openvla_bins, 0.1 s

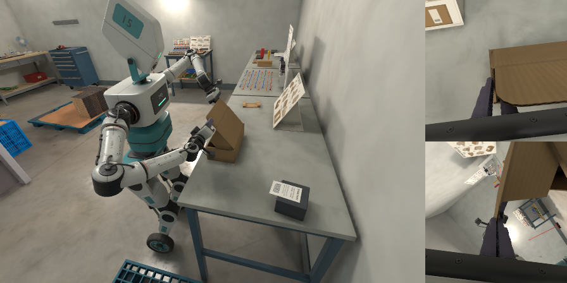R -12 -101 975, 30 -56 78, -64 49 59, 2. L 85 -170 1220, 55 77 33, -27 54 -80, 13. Base. Camera 699, -6 -82 -57

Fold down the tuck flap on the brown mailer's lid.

127 128 129 127 131 125 0 124 123 126 128 128 128 25 128 128 128
